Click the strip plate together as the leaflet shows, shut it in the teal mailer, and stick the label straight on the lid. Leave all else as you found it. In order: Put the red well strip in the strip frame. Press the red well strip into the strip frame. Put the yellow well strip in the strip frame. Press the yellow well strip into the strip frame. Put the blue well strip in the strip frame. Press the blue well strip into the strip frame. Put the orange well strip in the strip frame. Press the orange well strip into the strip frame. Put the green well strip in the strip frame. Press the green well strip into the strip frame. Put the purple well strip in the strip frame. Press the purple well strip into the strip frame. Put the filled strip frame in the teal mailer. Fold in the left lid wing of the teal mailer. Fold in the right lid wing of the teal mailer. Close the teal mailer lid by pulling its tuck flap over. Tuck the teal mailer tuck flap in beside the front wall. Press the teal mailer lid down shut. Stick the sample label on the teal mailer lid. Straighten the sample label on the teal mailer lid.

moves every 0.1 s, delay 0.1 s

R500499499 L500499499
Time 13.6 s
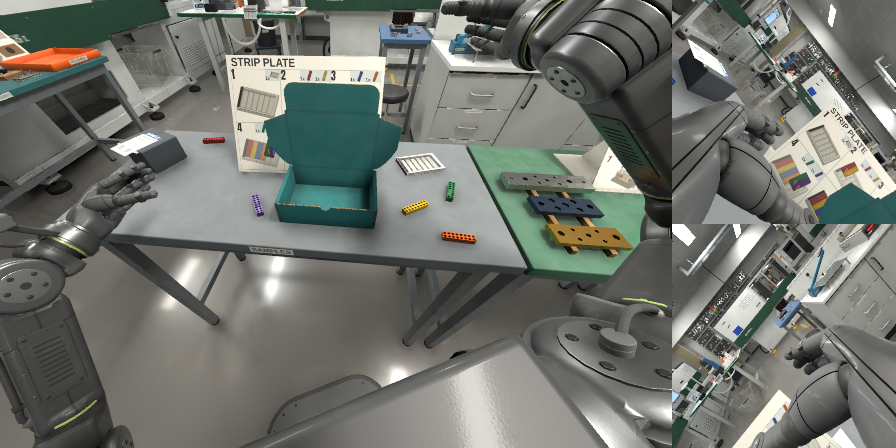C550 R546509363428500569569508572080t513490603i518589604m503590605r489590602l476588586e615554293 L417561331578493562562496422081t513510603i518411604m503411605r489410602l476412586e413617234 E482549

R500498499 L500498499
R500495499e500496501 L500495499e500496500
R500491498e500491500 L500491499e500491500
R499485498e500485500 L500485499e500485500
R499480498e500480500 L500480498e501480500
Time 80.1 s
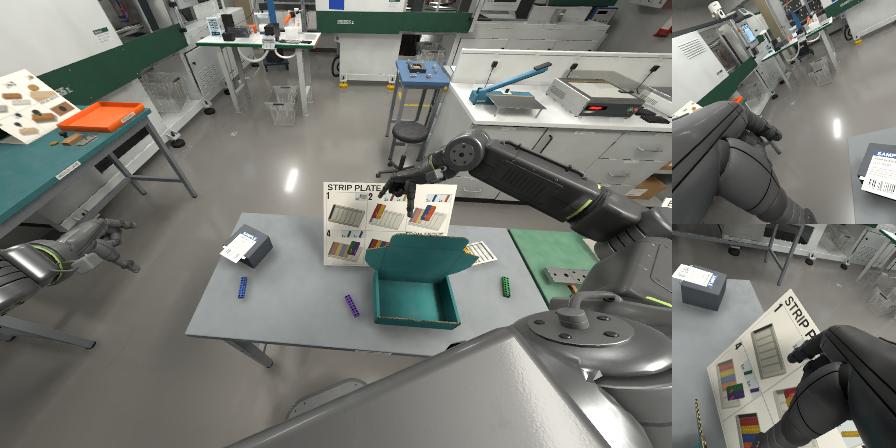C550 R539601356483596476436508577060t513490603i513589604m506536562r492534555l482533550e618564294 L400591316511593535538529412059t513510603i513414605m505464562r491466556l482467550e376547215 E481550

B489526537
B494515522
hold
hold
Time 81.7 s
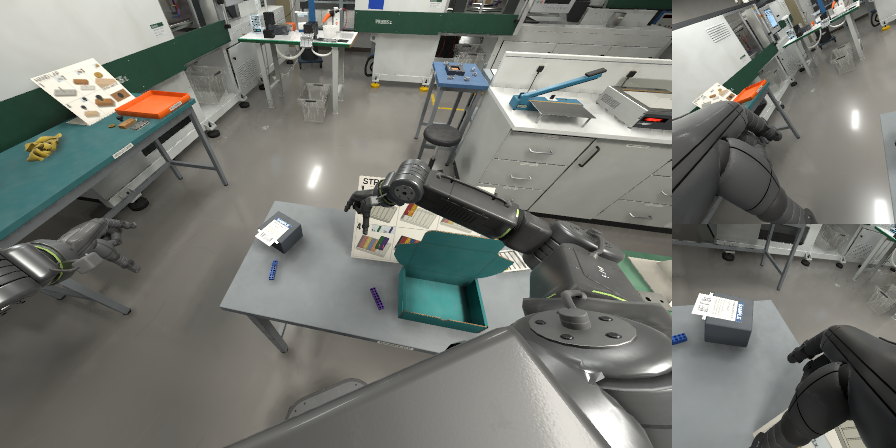C550 R511616353476595481454506589060t513490603i513589604m506536562r492534555l482533550e600581303 L399591316511593535538529412059t513510603i513414605m505464562r491466556l482467550e373547210 E481550

R437539492502516502500
R439541492502516502500
R440543492502516502500
R441545492502516502500
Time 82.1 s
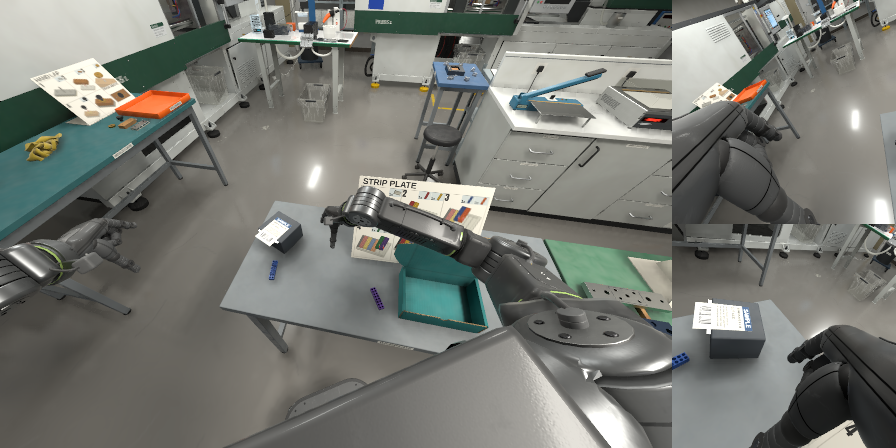C551 R492628352472595486469505595060t513490603i513589604m506536562r492534555l482533550e584595306 L399591316511593535538529412059t513510603i513414605m505464562r491466556l482467550e373547210 E481550

R442547492502515501500
R443548492502515501500e438531488
R444549493503515501500e437526486
R444550492503516501500e435522484
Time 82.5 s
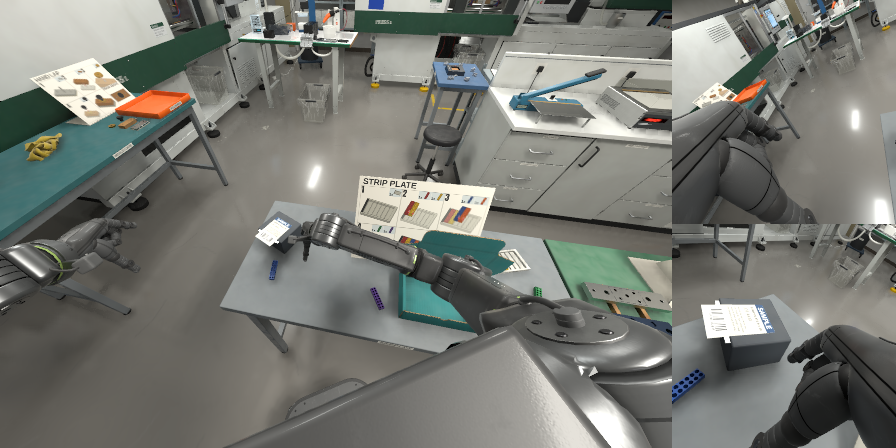C550 R474642350469595492484503599060t513490603i513589604m506536562r492534555l482533550e565607304 L399591316511593535538529412059t513510603i513414605m505464562r491466556l482467550e373547210 E481550

R445549492502515501500
R451544492502514501500
R460536493502511501500
R474524495502508501500
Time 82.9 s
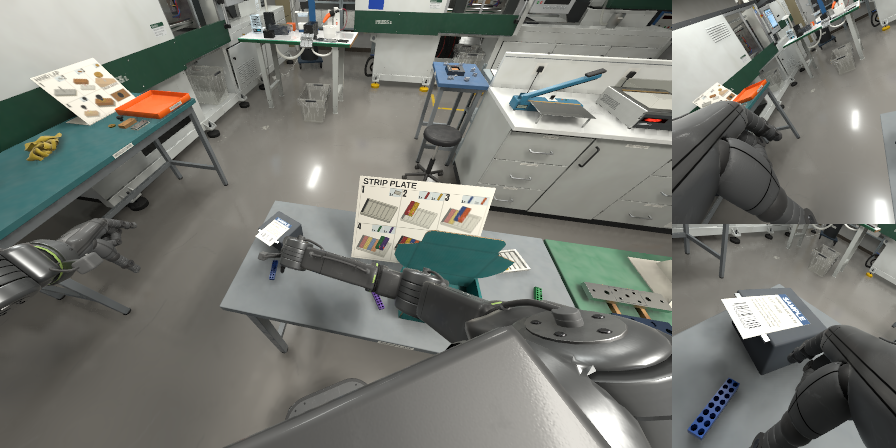C550 R457657348467594499500501600060t513490603i513589604m506536562r492534555l482533550e546613300 L399591316511593535538529412059t513510603i513414605m505464562r491466556l482467550e374547210 E481550

hold
R496506499
R500502499
hold
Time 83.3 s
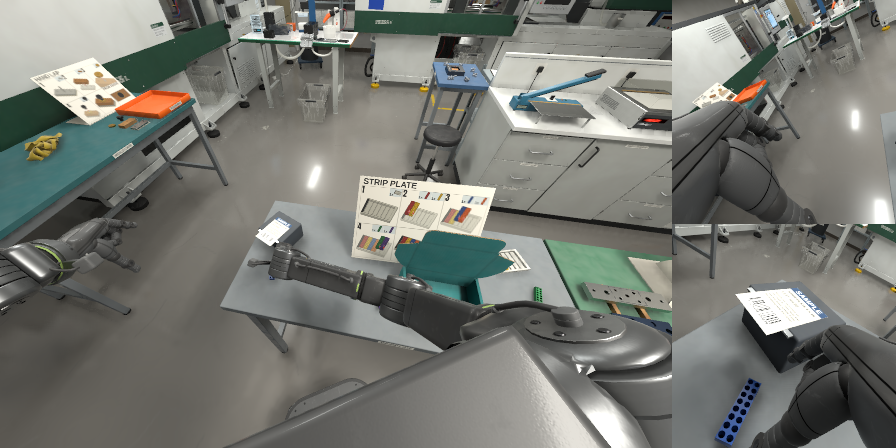C550 R452661348466594502505500600060t513490603i513589604m506536562r492534555l482533550e537614296 L400591316511593535538529412059t513510603i513414605m505464562r491466556l482467550e374547211 E481550

hold
R496512501500498500500
R490524502500497500500
R487531503500496500500
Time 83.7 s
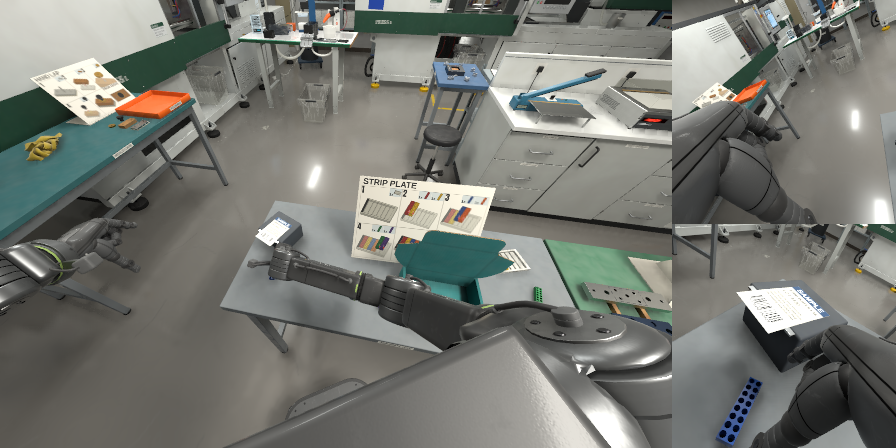C550 R451663348466594502504500600060t513490603i513589604m506536562r492534555l482533550e537614296 L399591316511593535538529412059t513510603i513414605m505464562r491466556l482467550e374547211 E481550

R487531502
R490528501500498501500
R493523500
R496515499
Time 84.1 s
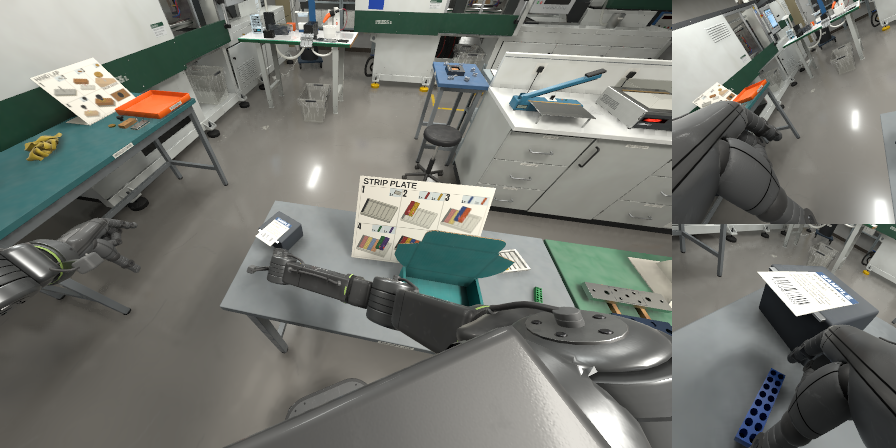C550 R447673349466594500501500600060t513490603i513589604m506536562r492534555l482533550e530613295 L400591316511593535538529412059t513510603i513414605m505464562r491466556l482467550e374547210 E481550

hold
R500503499
hold
hold
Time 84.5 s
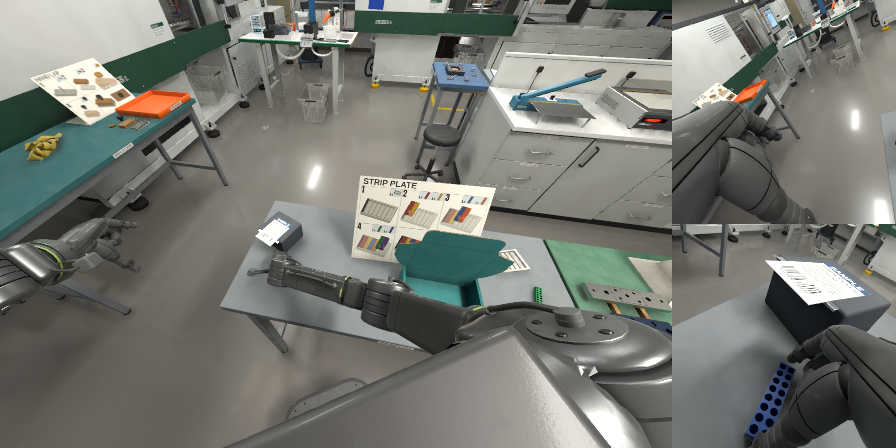C550 R446676349466594500501500600060t513490603i513589604m506536562r492534555l482533550e527612294 L400591316511593535538529412059t513510603i513414605m505464562r491466556l482467550e374547211 E481550

hold
Rt500502501i500498501
Rt500504501i500495501
Rt500505501
Rt500505501i500495501
Ri500494500
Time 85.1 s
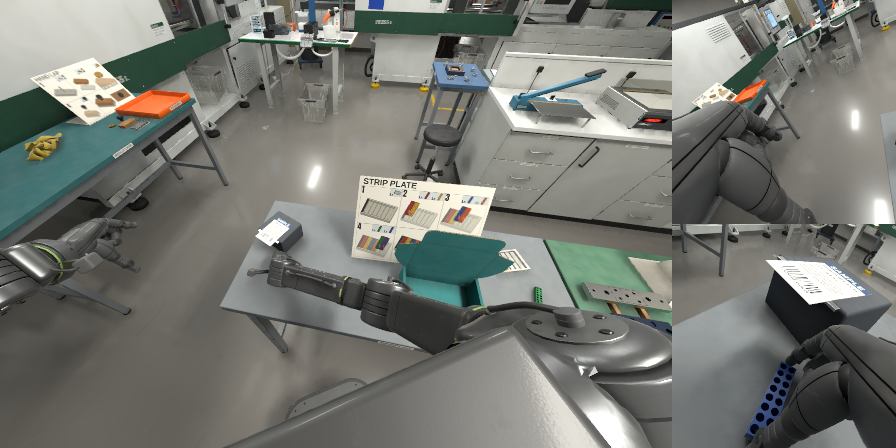C550 R446676349466594500501500600055t513493604i513584605m506536562r492534555l482533550e527612294 L400591316511593535538529412059t513510603i513414605m505464562r491466556l482467550e374547211 E481550

Ri500494500
hold
Rt500503501i500497501l500500499
Rt500509502i500491502m500500498r500500498l500500498
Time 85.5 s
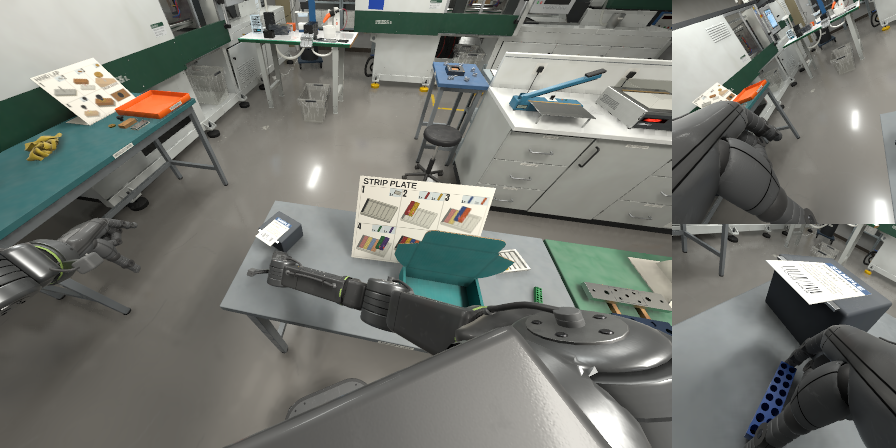C550 R446676349466594500501500600050t513495604i513579605m506536562r492534555l482533550e527612294 L400591316511593535538529412059t513510603i513414605m505464562r491466556l482467550e374547211 E481550

Rt500514502i501486501m500500497
Rr500500498l501500498
Rt500513502i501485500m500500497r500500498l501500498
Rt500514502m500500497r500500498
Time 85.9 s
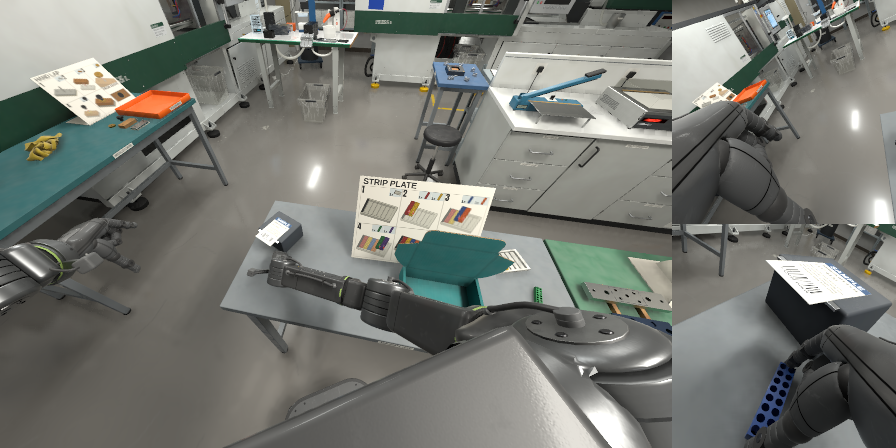C550 R446676349466594500501500600047t513497605i513577606m506536559r492534553l482533548e527612294 L400591316511593535538529412059t513510603i513414605m505464562r491466556l482467550e374547211 E481550

Rr500500498l500500498
R501497500t501514502i500486500m500500497r500500498l500500498
R502489500
R505479501500499500500m500500497r499500498l500500498
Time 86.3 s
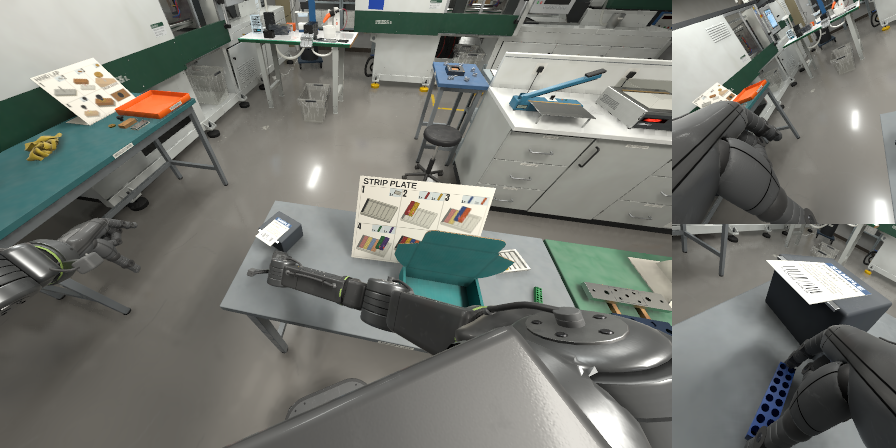C550 R446676349466594500501500600047t512497605i513577606m506536556r492534551l483533546e527612294 L400591316511593535538529412059t513510603i513414605m505464562r491466556l482467550e374547211 E481550

R517467504500498501500e529500512
R531459508500496502500
R544453512500494503500m500501499r500501498l500501499
R553451514499493504500
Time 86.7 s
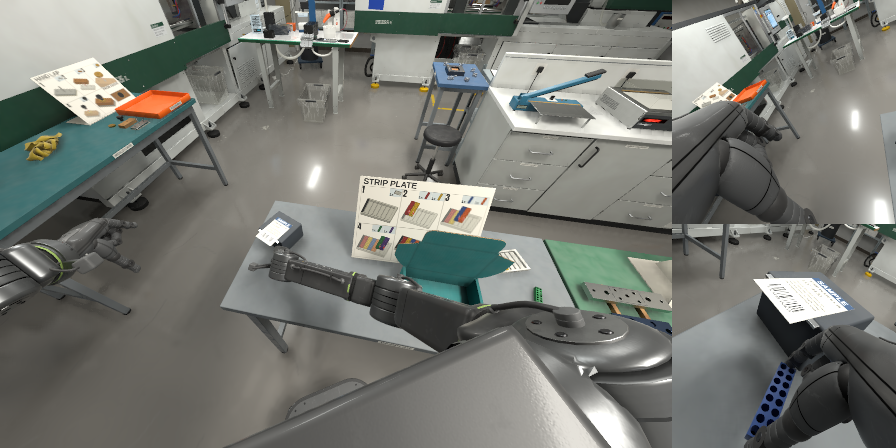C550 R450668350465594500500500600047t513497605i513577606m506536553r491534549l482533544e534613297 L400591316511593535538529412059t513510603i513414605m505464562r491466556l482467550e374547211 E481550

R557450515499493504500
R559450516499492504500e567484518
R559450516500492504500e566478517
R559450516500492504500
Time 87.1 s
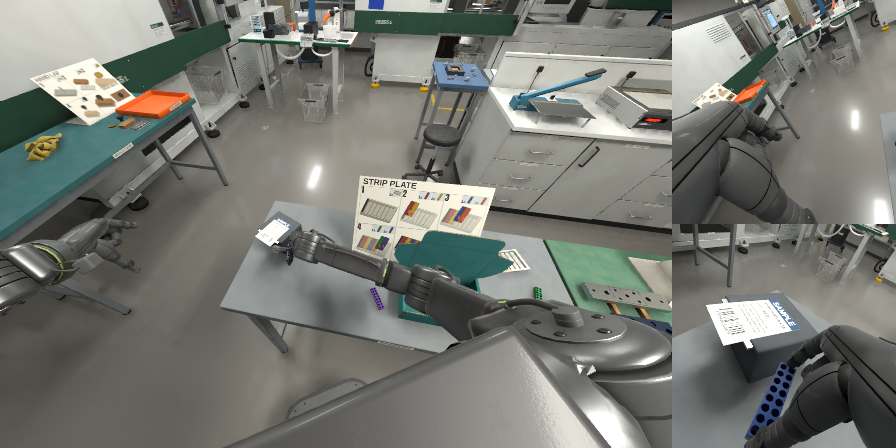C550 R465653354462592497493500600048t513497605i513577606m506537553r492535548l482534543e554611301 L399591316511593535538529412059t513510603i513414605m505464562r491466556l482467550e373547210 E481550

R560451516499492504500
R561451517499492504500
R562452517499492505500
R563453518499492505500
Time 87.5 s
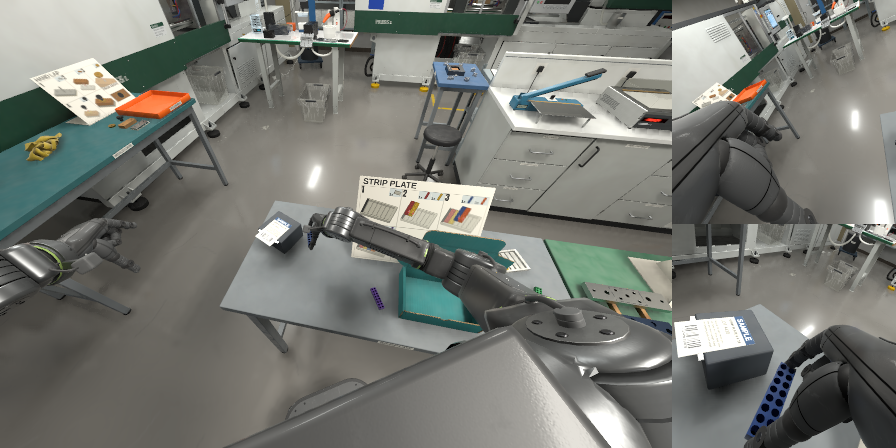C550 R483639360459591493485500599048t513497605i513577606m506537553r492535548l482534543e573603305 L399591316511593535538529412059t513510603i513414605m505464562r491466556l482467550e373547210 E481550

R563455518499492505500
R564457518499492504500
R565459519499492504500
R567460519499493504500
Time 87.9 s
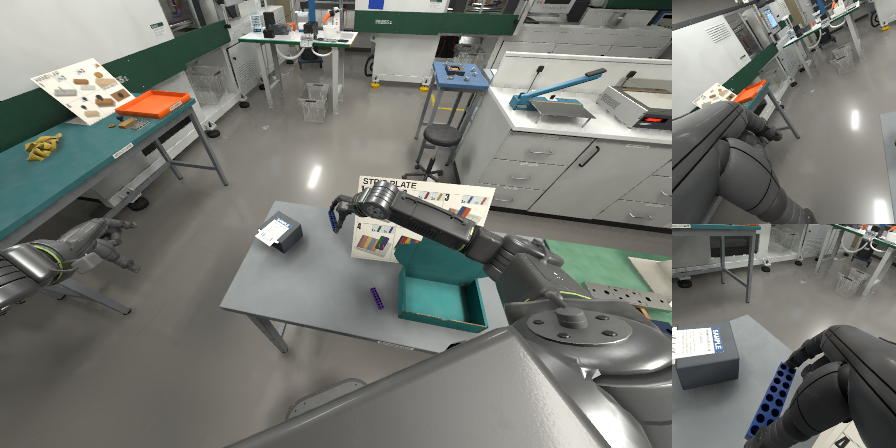C551 R501625365455589489476500597048t513497605i513577606m506537553r492535548l482534543e590591305 L399591316511593535538529412059t513510603i513414605m505464562r491466556l482467550e373547210 E481550

R567461520499493505500
R568461519498493505500
R567461519499493504500
R566462519499493504500
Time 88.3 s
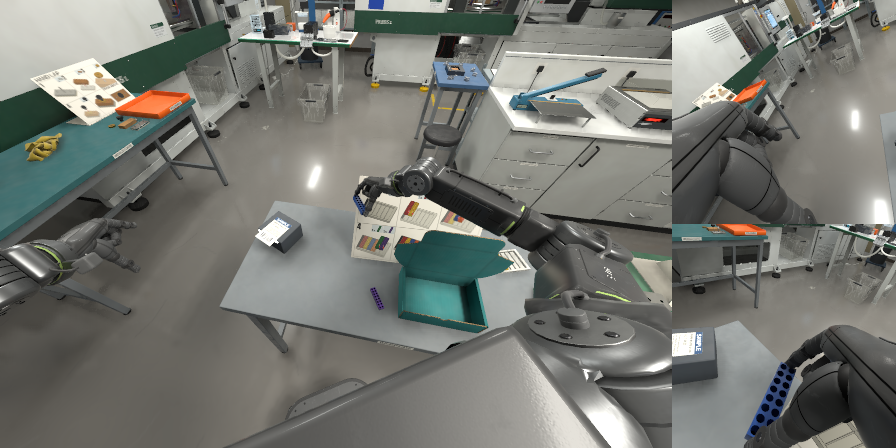C551 R521614371453587484469500595048t513497605i513577606m506537553r492535548l482534543e603578302 L399591316511593535538529412059t513510603i513414605m505464562r491466556l482467550e373547210 E481550

R559466517499493504500
R549472513499494503500
R532481508
R518489504500498501500
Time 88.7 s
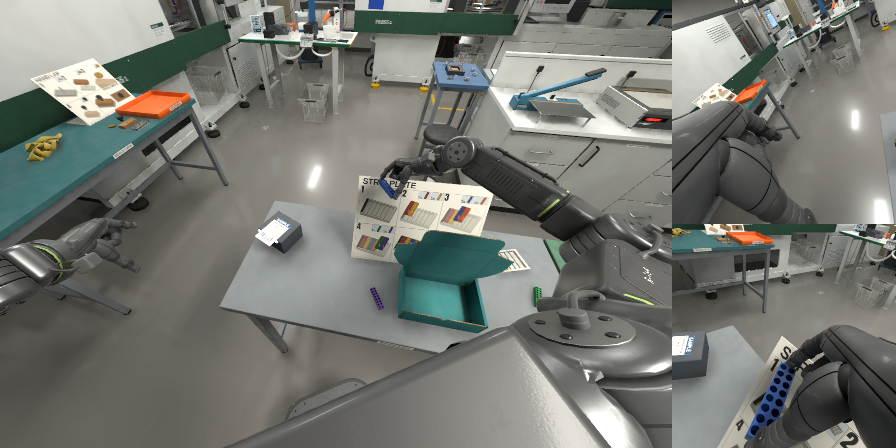C550 R540603377451584480462500593048t513497605i513577606m506537553r492535548l482534543e608571299 L399591316511593535538529412059t513510603i513414605m505464562r491466556l482467550e373547210 E481550

R507495501500499501500
hold
hold
hold
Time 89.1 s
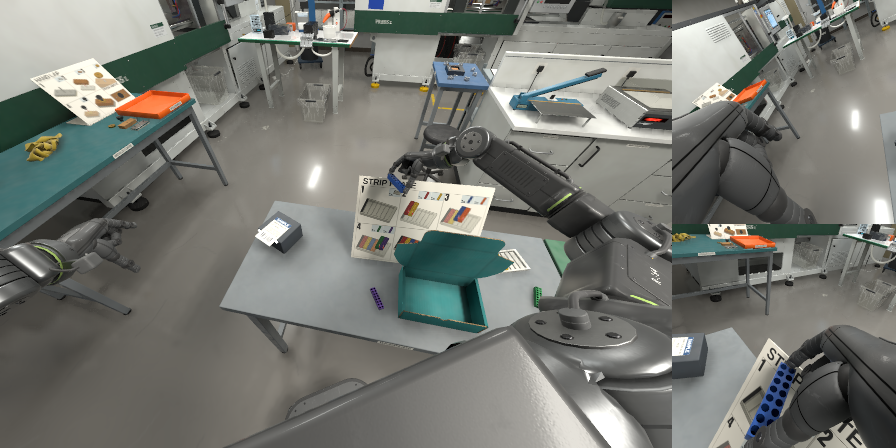C551 R544601378450584479461500592048t513497605i513577606m506537553r492535548l482534543e608570299 L399591316511593535538529412059t513510603i513414605m505464562r491466556l482467550e373547210 E481550

hold
B499494497
B496485492
B493474487
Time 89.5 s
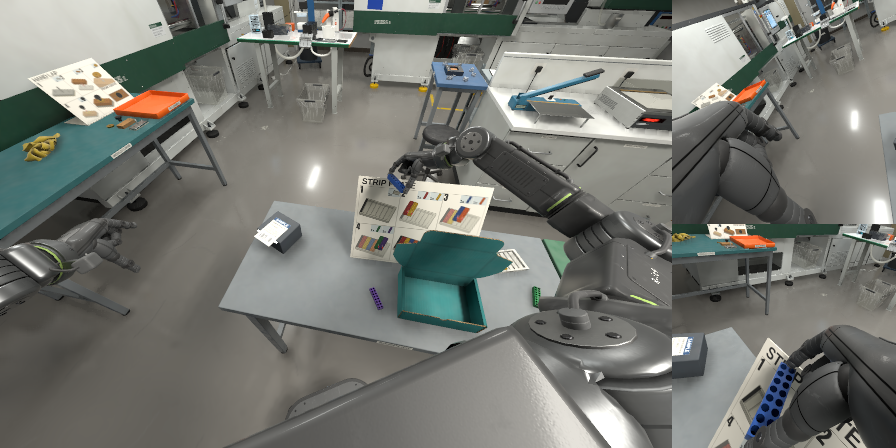C550 R545601378450584479461500592048t513497605i513577606m506537553r492535548l482534543e609570299 L400591316511593535538529412059t513510603i513414605m505464562r491466556l482467550e374547210 E481550

B491465481
B489456476
B486448472
B484442470
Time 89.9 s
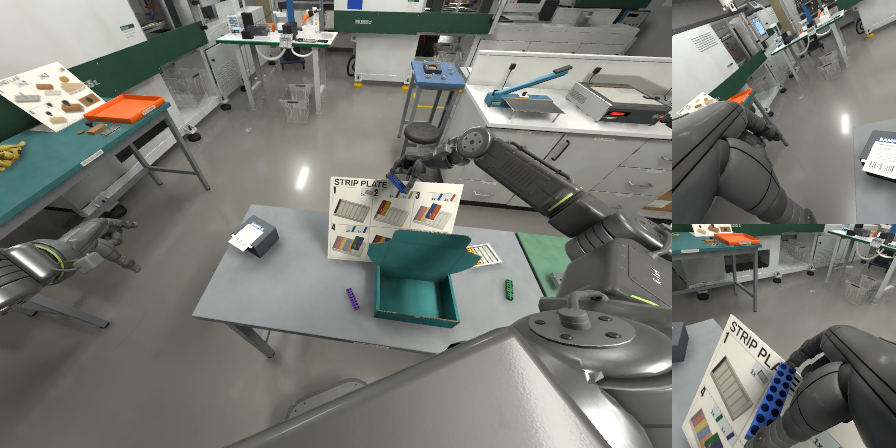C550 R545601378450584479461500592048t513497605i513577606m506537553r492535548l482534543e606570299 L400591316511593535538529412059t513510603i513414605m505464562r491466556l482467550e371547209 E481550

B483439467
B483438466
B483438466
B484440468
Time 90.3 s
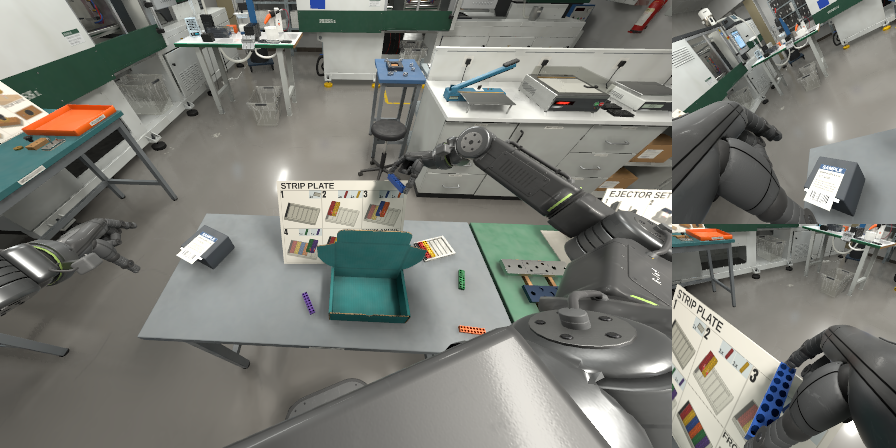C551 R544601378450584479461500592048t513497605i513577606m506537553r492535548l482534543e604570299 L399591315511593535538529412059t513510603i513414605m505464562r491466556l482467550e370547208 E481550

B485444470
B487450473
B489458477
B492467483
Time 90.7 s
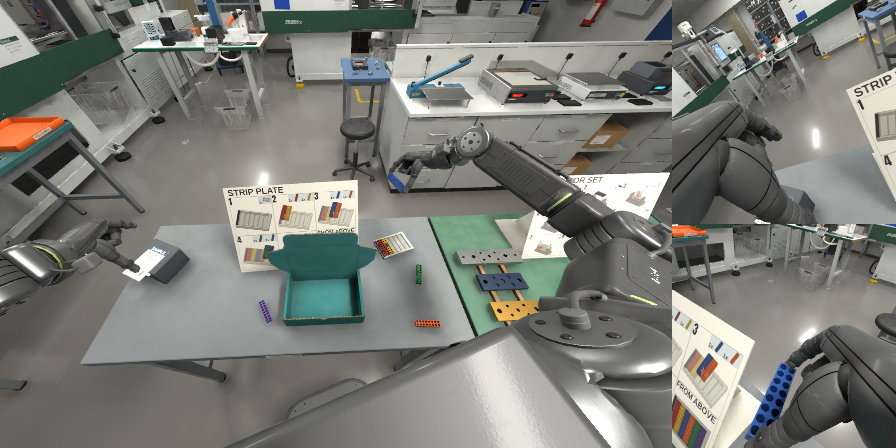C551 R544601378450584478461500592048t513497605i513577606m506537553r492535548l482534543e604570299 L399591316510593535538529412059t513510603i513414605m505464562r491466556l482467550e369547209 E481550

B494477488
B497488494
hold
hold
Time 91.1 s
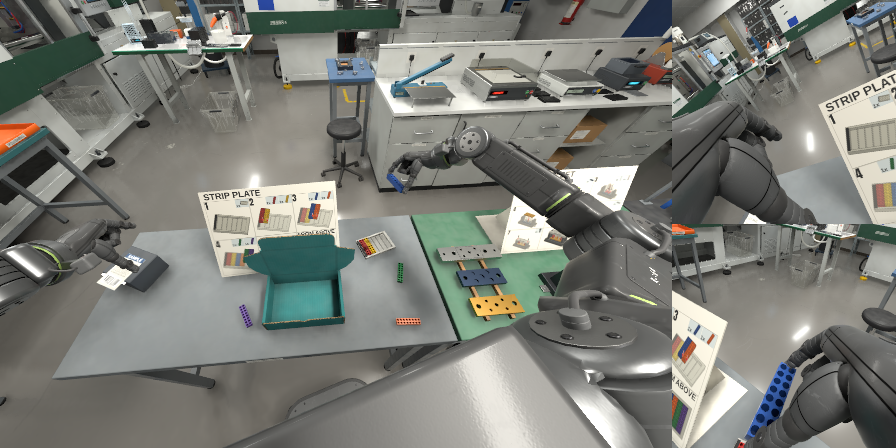C551 R543601378450584478460500592048t513497605i513577606m506537553r492535548l482534543e606570299 L398591316510593535538529412059t513510603i513414605m505464562r491466556l482467550e371547210 E481550

hold
hold
hold
R503512499
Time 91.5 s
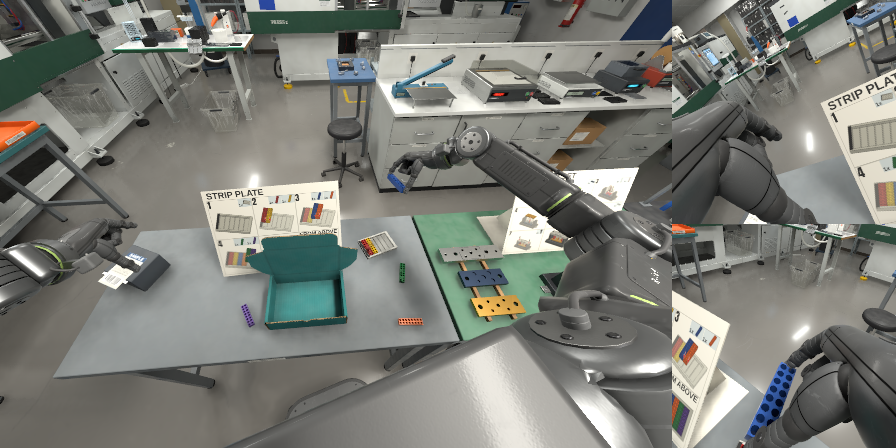C551 R544601378450584479461500592048t513497605i513577606m506537553r492535548l482534543e609570299 L399591316511593535538529412059t513510603i513414605m505464562r491466556l482467550e374547210 E481550

R501525499
R499542499
R499554499
R500563499
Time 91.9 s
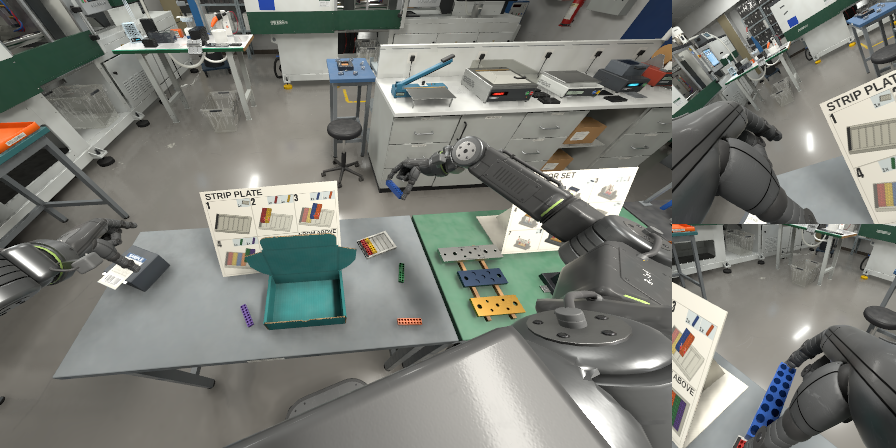C550 R544609378450584478460500592048t513497605i513577606m506537553r492535548l482534543e608572299 L399591316511593535538529412059t513510603i513414605m505464562r491466556l482467550e373547210 E481550

R501567498
R501568498
R501568498
R500568498
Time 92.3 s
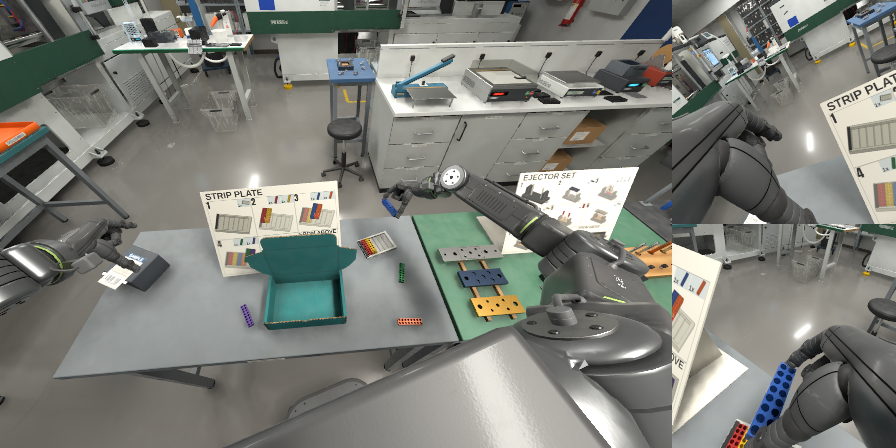C551 R544629378449583478460500592048t513497605i513577606m506537553r492535548l482534543e604581298 L399591316511593535538529412059t513510603i513414605m505464562r491466556l482467550e373547210 E481550

R500568498t500513502i501485501r500501499l500501499
R500568499
R500567498
R500560498
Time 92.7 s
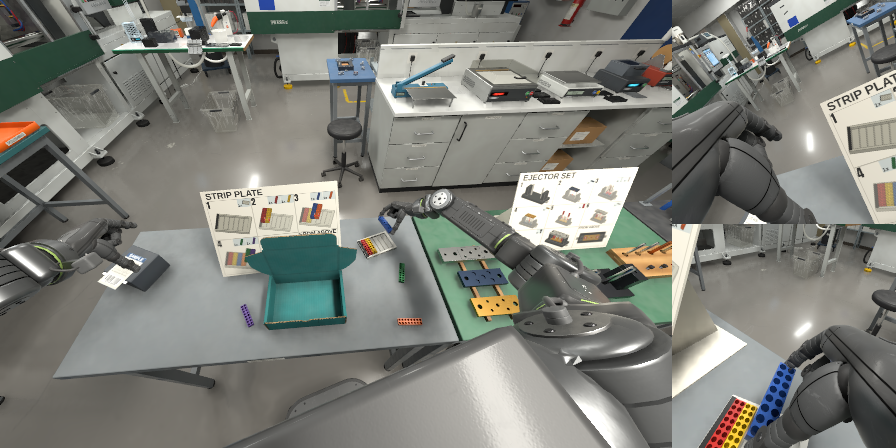C551 R544650378449583478460500592048t513496605i513577606m506537553r492535547l482535543e597591298 L399591316511593535538529412059t513510603i513414605m505464562r491466556l482467550e373547210 E481550

R500551498
R500533498
R500518498
hold
